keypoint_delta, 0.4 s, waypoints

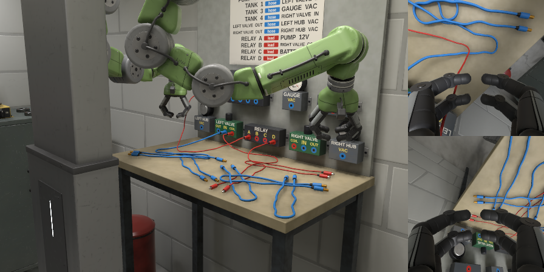R 335 216 977, 8 91 40, -98 0 19, 13, tips 18 -15 130, 18 14 130, -18 15 130, -18 -14 130. L -120 265 1565, -4 100 0, -99 -4 11, 14, tips 19 15 130, 18 -15 130, -18 -16 130, -18 16 130. Base. Camera 395, 0 21 98, 100 0 0

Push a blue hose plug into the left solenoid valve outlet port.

R500500500504500499495500500t500500500i500501500m500500500r500499500 L489538486490497468490501514t500501500i500500500m500500500r500500500 B500500500
